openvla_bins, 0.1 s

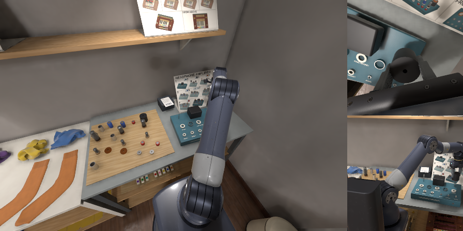R 278 -100 877, 0 70 72, 54 -61 59, 52. Base. Camera 1567, 0 -70 -72

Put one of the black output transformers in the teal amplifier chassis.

128 128 128 128 128 128 96 128 128 128
